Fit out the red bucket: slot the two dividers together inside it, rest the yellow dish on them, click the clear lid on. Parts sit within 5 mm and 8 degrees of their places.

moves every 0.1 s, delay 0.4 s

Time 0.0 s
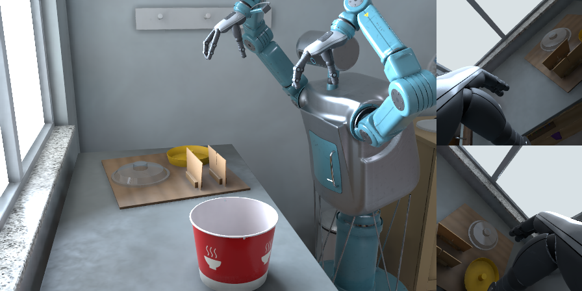C518 R505546627500600500404500471096t515488623i521606624m504606625e536538694 L565556562500600500596500529096t515512623i521394624m504394625e615556522

hold
B505501496
B518503487
B533504476
B542505470
B540505472
B528504480
B512501492
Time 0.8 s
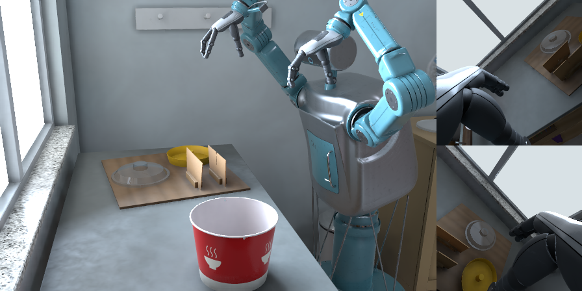C518 R499546628499600500403499475096t515488623i521606624m504606625e531538695 L556556562500600500597500525096t515512623i521394624m504394625e604556519

hold
hold
hold
hold
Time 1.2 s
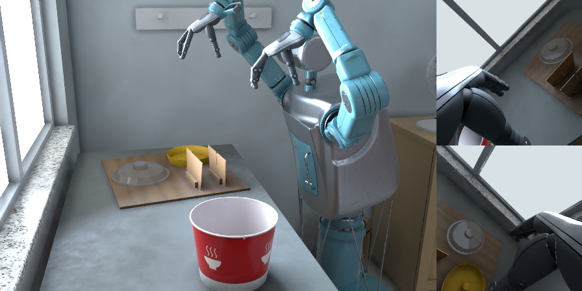C518 R484546632500600500402500481096t515488623i521606624m504606625e521538696 L537557562500600500598500519096t515512623i521394624m504394625e584556517

hold
hold
hold
hold
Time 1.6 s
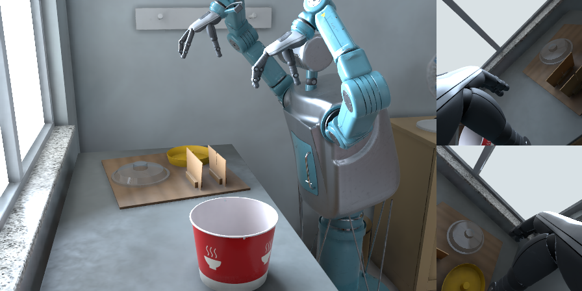C518 R485546632500600500402500480096t515488623i521606624m504606625e522538696 L538556562500600500598500519096t515512623i521394624m504394625e585556517

hold
Li501500500
Li502500500m501500500
Lm502500500
Li502500500
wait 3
R501498500 L499501501i500502501
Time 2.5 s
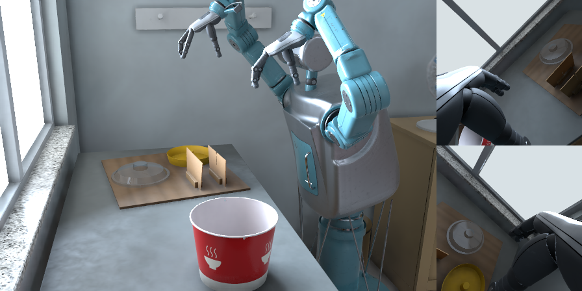C518 R485546632500600500402500480096t515488623i521606624m504606625e522538696 L538556562500600500598500519096t515512623i524395624m506394625e584556517

R505490501 L494507505500499500500t500495501i500509501m500506500
R510480502 L487514511t500489501i500514501m500512500
R511476502 L480522517500498500500t500489501i500512500m500512500
R510479502 L475528521500497500500t500487500i500510499m500512500
R506488502 L472533524500497500500t500488500i500511500m500512500
R502496501 L471535525500497500500t500488500i500512500m500512500
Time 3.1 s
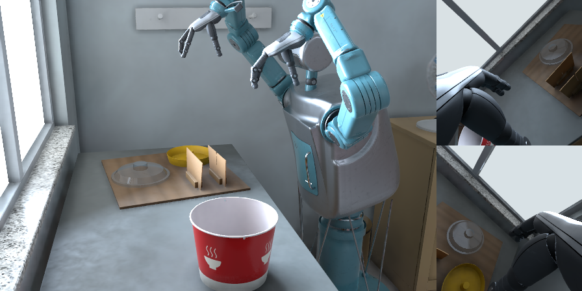C518 R487543632500600500402500481096t515488623i521606624m504606625e524537695 L536558563500600500598500520096t515509624i524401626m506397625e583556517

L471535524500497500500t500488500i500513500m500512500e477498509
L472536523501497501500t500489500i500512500m500512500e478498510
L473536523501497501500t500490500i500507500m500512500
L473537523500497500500t500490500i500505500m500505500
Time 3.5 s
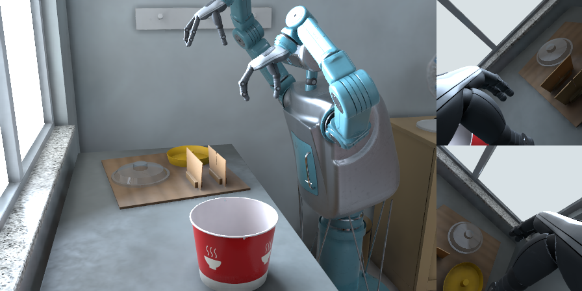C518 R490536633500600500402500480096t515488623i521606624m504606625e527534692 L526570572500600500597500524064t515494624i524416625m506413625e574556519

L473538523500497500500t500496500i500504500m500505500
L474538522500497501500t500497500i500503500m501503500
L476537521501497501500m500502500
L478534519501497501500t501488497i499506498m500506498e475505517
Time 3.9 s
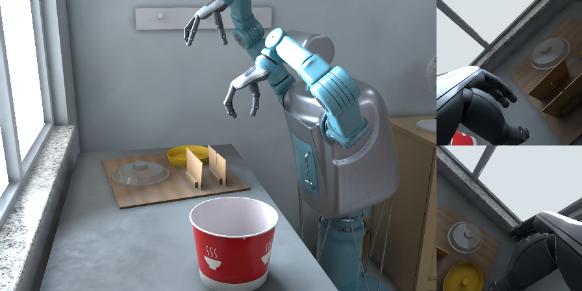C518 R490536633500600500402500480096t515488623i521606624m504606625e527534692 L514586582500600500596500528038t515481624i524429625m506428625e564555524

L483528515500498500500t500498500i500501500m500501500
L488519510500498500500t500492498i500504499m500505499
L494510505t499504501i500497501m500498501
L498503502
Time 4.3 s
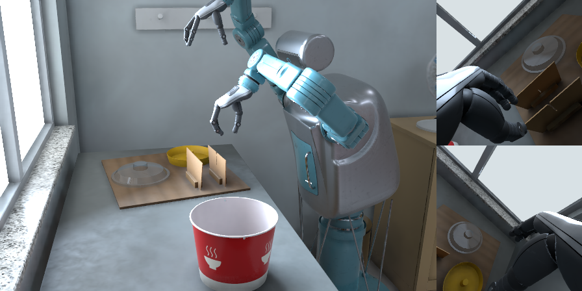C518 R490536633500600500402500481096t515488623i521606624m504606625e527534692 L503602592500600500595500533031t515477624i524432625m506431625e551558532

Li500497501
hold
hold
L500509498500501500500t500498500i500501500m500501500
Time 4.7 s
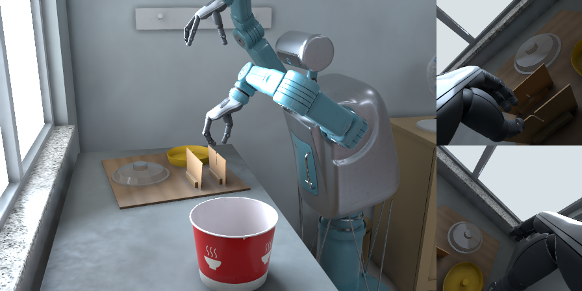C518 R490536633500600500402500480096t515488623i521606624m504606625e527534692 L499609595500600500594500535023t515471623i524434625m506434625e547559535

L500519496t501493499i500504499m500504499
L500525496t500495500i500506500m500505500
L500526499m500505500
L501523500t500498500i500503500m500504500
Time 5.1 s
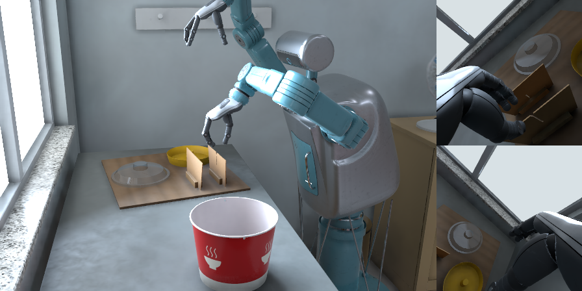C518 R490536633500600500402500480096t515488623i521606624m504606625e527534692 L499610595500600500594500535027t515474624i524432626m506432625e547559534

L501517500t501494499i500503499m500503499e497504501
L500508500t500500501i500501500m500501500
L500502500t500498500i500502500m500501500
Lt501492498i499505499m500505499
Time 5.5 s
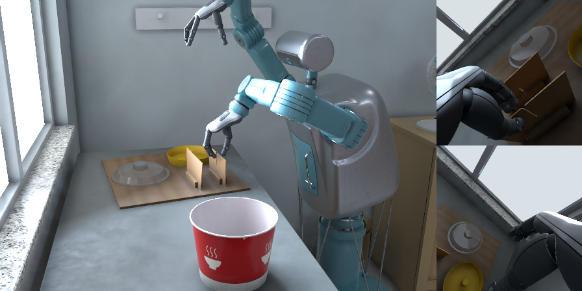C518 R490536633500600500402500480096t515488623i521606624m504606625e527534692 L499620594500600500594500534017t515469624i524438625m506437625e545565533

Lt500497499i500501500m500501500
L500500500t500493498i500503499m500503499
Lt499501502i501502501m500502501
Lm500503501
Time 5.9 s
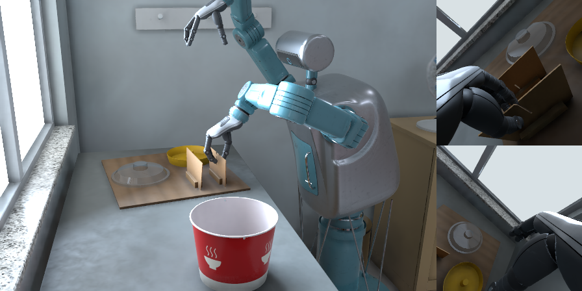C518 R490536633500600500402500480096t515488623i521606624m504606625e527534692 L499622594500600500594500534010t516465624i523441625m506440625e545565533

Lt499500502i500503501m500503501
Lt500496500i500505500m500505500
Lt500494500i500506500m500505500
Lt500495499i500503499m500502499
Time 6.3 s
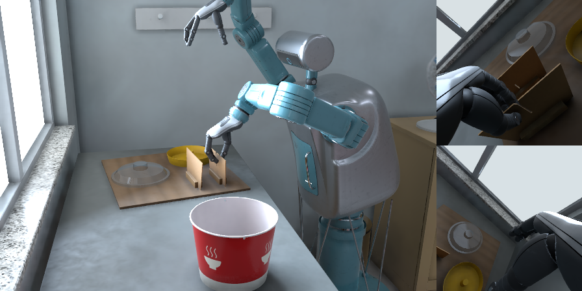C518 R490536633500600500402500480096t515488623i521606624m504606625e527534692 L499622594500600500594500534005t515463624i524443625m506443625e545565533

Lt501488495i498505497m500504497
Lt502480491i497508495m499507495
Lt503479490i497510495m499509495
Lt503481492
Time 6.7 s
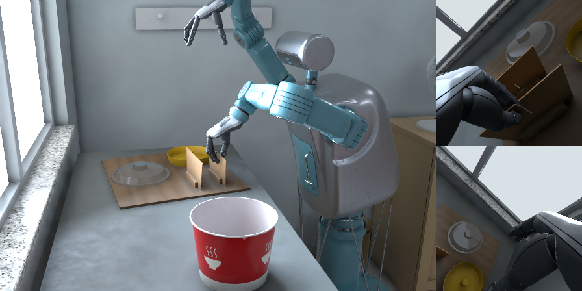C518 R490536633500600500402500480096t515488623i521606624m504606625e527534692 L499622594500600500594500534000t515461625i524447626m506447626e545565533

L500495500
L500486500
L500476500
L500468500
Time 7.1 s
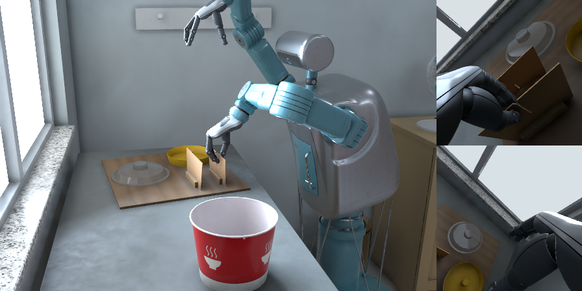C518 R490536633500600500402500480096t515488623i521606624m504606625e527534692 L499622594500600500594500534000t515458624i524447625m506447625e545565533

L500462500
L500460500
L500464500e509484504
L500472500
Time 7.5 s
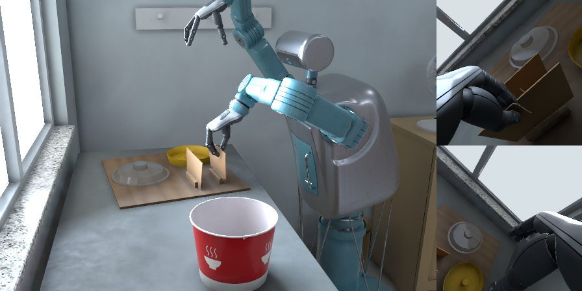C518 R490536633500600500402500480096t515488623i521606624m504606625e527534692 L499613594500600500594500534000t515458624i524447625m506447625e547561533

L500483500
L499493500
hold
hold
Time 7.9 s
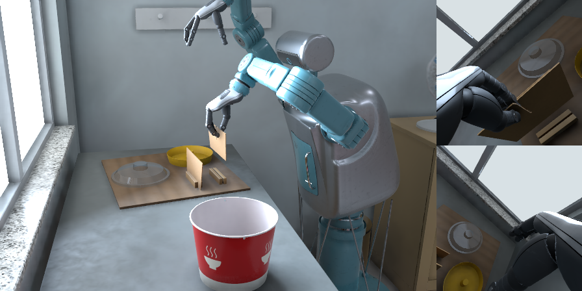C518 R490536633500600500402500480096t515488623i521606624m504606625e527534692 L499599594500600500594500534000t515458624i524447625m506447625e550555534

hold
L501498488
L502496474500501501500
L503493459500502501500
L504491450499502501500
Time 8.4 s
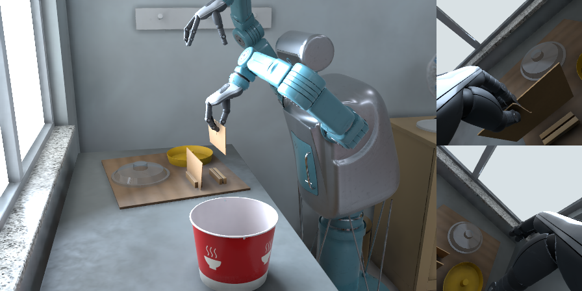C518 R490536633500600500402500480096t515488623i521606624m504606625e527534692 L499597594500600500594500534000t515458624i524447625m506447625e550555535

L504491445499502500500e535517469
L504491444499502500500e536518472
L504491444500502501500e535519476
L504492443500502501500
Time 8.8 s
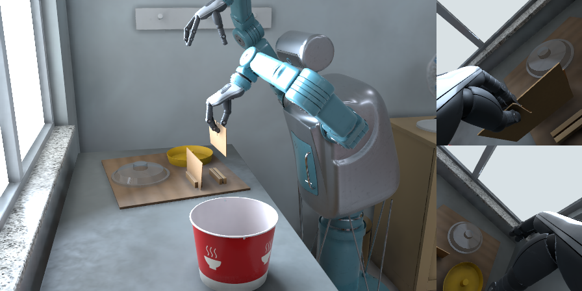C518 R490536633500600500402500480096t515488623i521606624m504606625e527534692 L500595582499600500595501532000t515458624i524447625m506447625e560560524

L504493443499502501500
L504494443
L504495443499502500500
L504495443499502501500
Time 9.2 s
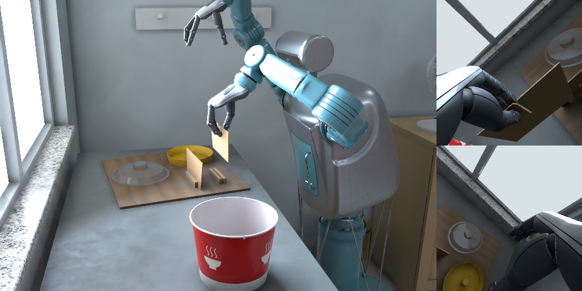C518 R490536633500600500402500480096t515488623i521606624m504606625e527534692 L501591558498600500596502530000t515458624i524447625m506447625e574568513

L504495443499502501500
L504496443499502501500
L504497444499502501500e513505498
L504497444499502501500
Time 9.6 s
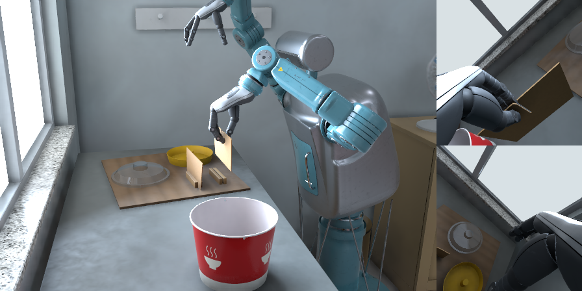C518 R490536633500600500402500480096t515488623i521606624m504606625e527534692 L503588534497600499596503527000t515458624i524447625m506447625e584577508

L504498443499502501500
L504499443499502500500
L504500443499502500500
L503500443499502501500
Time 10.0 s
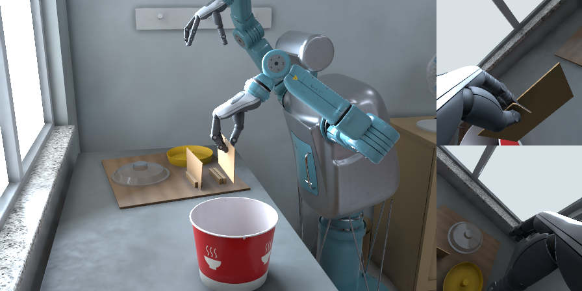C518 R490536633500600500402500480096t515488623i521606624m504606625e527535692 L505587510496600499597504524000t515458624i524447625m506447625e590580507

L503501444499502501500
L503501448499502501500
L502500459t502482492i498510496
L501500471498501500500
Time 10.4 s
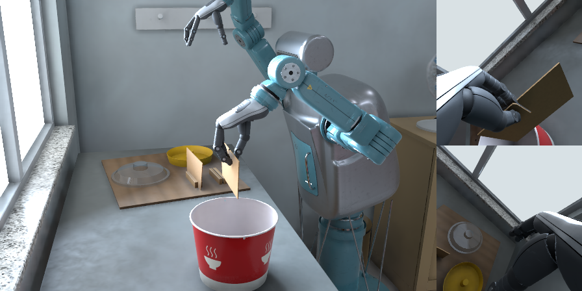C518 R490536633500600500402500480096t515488623i521606624m504606625e527535692 L506586486495600499598505521000t515458624i524447625m506447625e588580507

L500500485
hold
hold
hold
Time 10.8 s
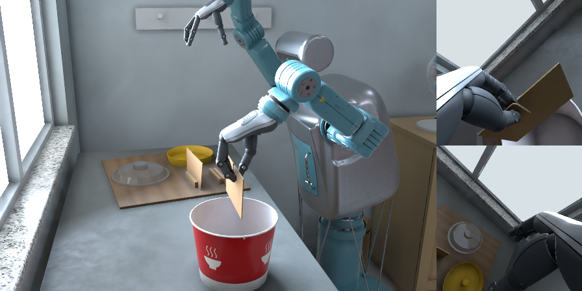C518 R490536633500600500402500480096t515488623i521606624m504606625e527535692 L508587466494600499598506519000t515458624i524447625m506447625e579575509

hold
L500511499500499501500
L500524499e515514492
L500539498500499501500e522520491
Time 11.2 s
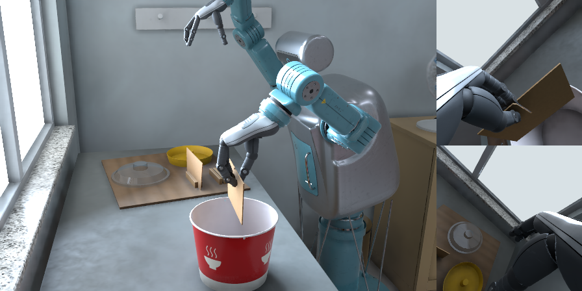C518 R490536633500600500402500480096t515488623i521606624m504606625e527535692 L508587463494600498598506518000t515459624i524447625m506447625e578575510

L499547498501498501500
L500552499501499500500
L500549500
L500539500
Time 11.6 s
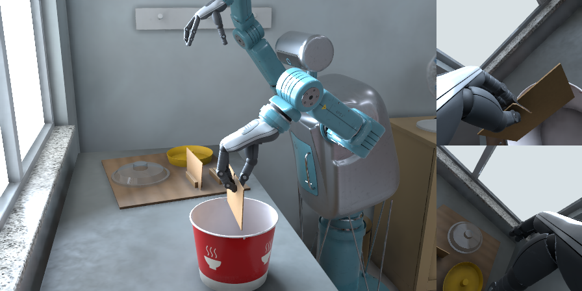C518 R490536633500600500402500480096t515488623i521606624m504606625e527534692 L508593463494600497598507519000t515459624i524447625m506447625e584580507

L500529500
L500521500
L500516500t501486495i498507497m500507497
L500509500t500495498i499502499m500502499
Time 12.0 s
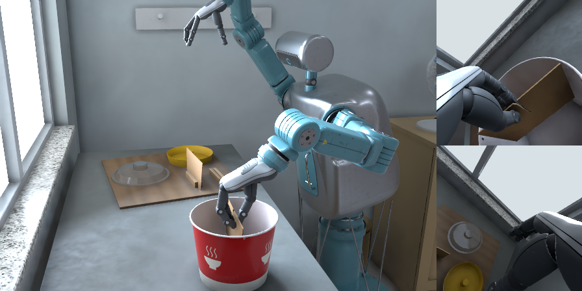C518 R490536633500600500402500480096t515488623i521606624m504606625e527535692 L507614463494600498598507520000t515459624i524447625m506447625e591589505

Lt500501500i500499500m500499500
Lt500501500i500499500
Lt500501500i500498500m500498500
Lt500502500i500498500m500498500
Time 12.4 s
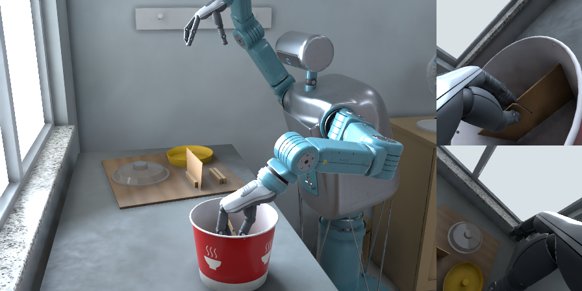C518 R490536633500600500402500480096t515488623i521606624m504606625e527534692 L507622463493600498598507520000t515459624i524447625m506447625e592591505

Lt500506500i500494500m500494500
hold
hold
Lt501503500i500498500
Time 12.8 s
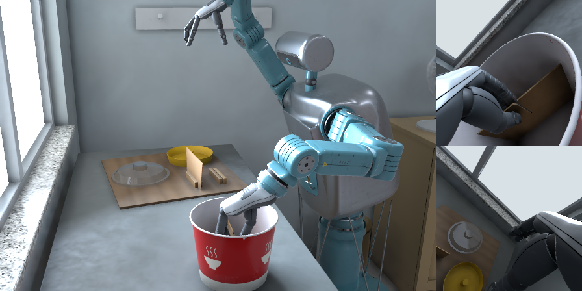C518 R490536633500600500402500480096t515488623i521606624m504606625e527534692 L507623463493600498598507520002t515461624i524445625m506444625e592591505

hold
hold
hold
hold
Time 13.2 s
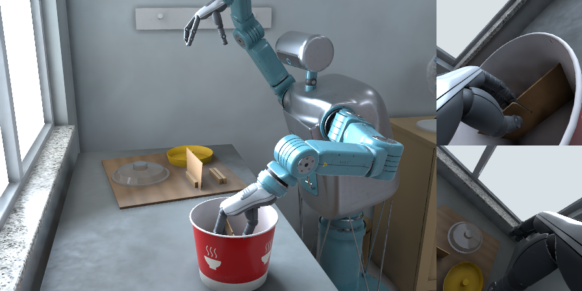C518 R490536633500600500402500480096t515488623i521606624m504606625e527534692 L507623463493600498598507520013t515467624i524439625m506439625e592591505

L500488500
L500475500
L500460501
L499453505t500504500i500496500m500496500
L495458520500499500500t500507500i500493500m500493500
L492470536e502491501
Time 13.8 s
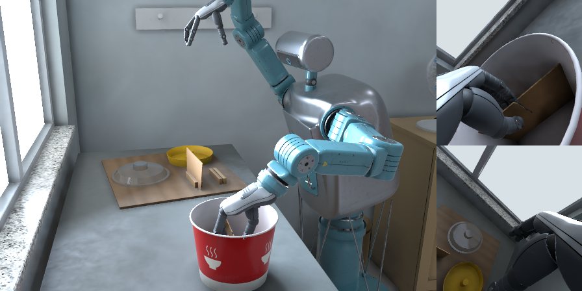C518 R490536633500600500402500480096t515488623i521606624m504606625e527534692 L507619463493600498598507520014t515468624i524439625m506439625e591589505

L490483547500498499500e508496500
L489492553
L488498555501498499500
L488500555501498499500
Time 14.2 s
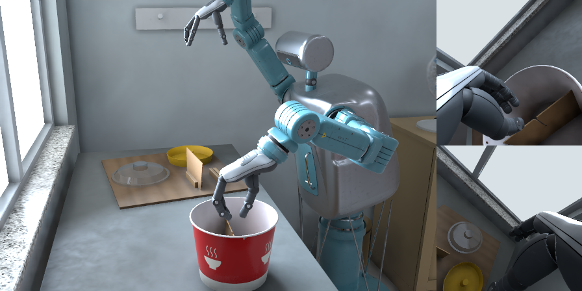C518 R490536633500600500402500480096t515488623i521606624m504606625e527534692 L506602468493600498598507521023t515472624i524434625m506434625e589585506

L488500555
L488501555501499499500
L488502555501498499500e488491503
L488502555501498499500e485490503
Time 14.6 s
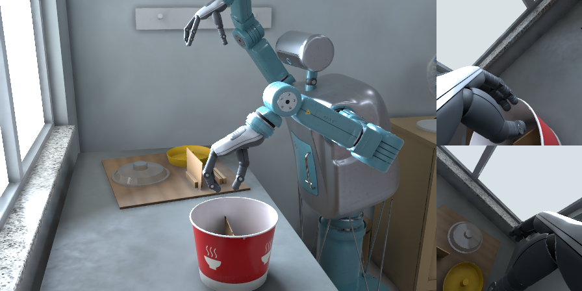C518 R490536633500600500402500481096t515488623i521606624m504606625e527534692 L502599490495600498597506524027t515475624i524432625m506432625e591585506

L488502555e480488505
L488504555501499499500e478487506
L488504554501498499500
L488504555501498499500
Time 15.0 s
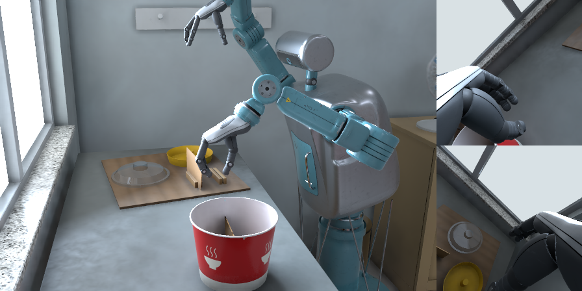C518 R490536633500600500402500480096t515488623i521606624m504606625e527534692 L497600513496600498596505526027t515475624i524432625m506432625e586582507

L488504555501498499500
L488505555e467483517
L488505554501498500500
L489506555501498500500
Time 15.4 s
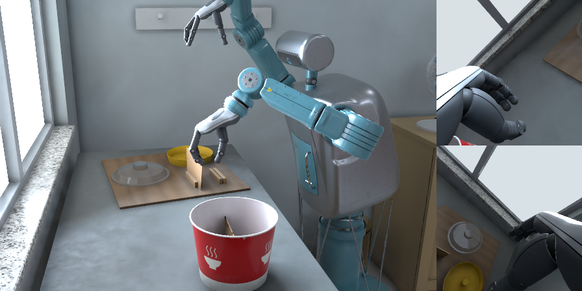C518 R490536633500600500402500480096t515488623i521606624m504606625e527534692 L492601537497600498596503528027t515475624i524432625m506432625e575576510

L488507555501498499500
L488507554e465486529
L488506552501499499500
L490506549
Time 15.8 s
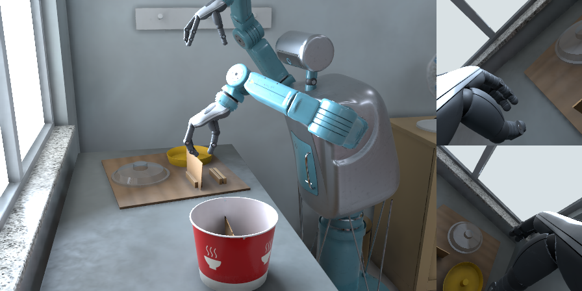C518 R490536633500600500402500481096t515488623i521606624m504606625e527534692 L487603560498600499595502531027t515475624i524432625m506432625e560570518

R500500500 L492506540500499500500
L494505528500499500500
L497502514
L499500504
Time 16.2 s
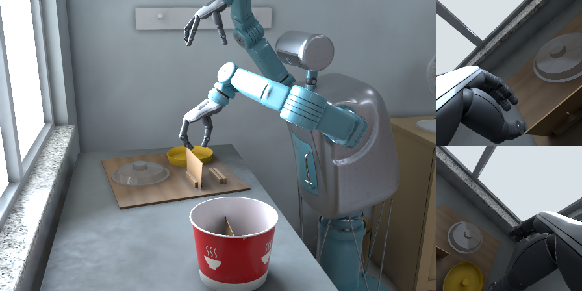C518 R490536633500600500402500480096t515488623i521606624m504606625e527534692 L482606582500600500594500533027t515475624i524432625m506432625e546565532

L500500500
hold
hold
L500509499t500496500i500504500m500504500
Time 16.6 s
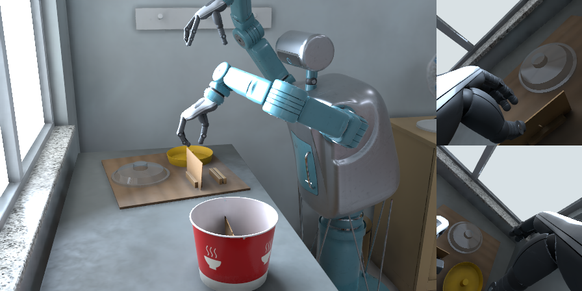C518 R490536633500600500402500480096t515488623i521606624m504606625e527534692 L480607592500600500594500534027t515475624i524432625m506432625e541564538

L500518499500499500500e499506497
L500524499i500504500m500504500e498508497
L500524499t500497500i500504500m500504500e497508498
L500521499t500497500
L500516500t500499500i499500500m501500500
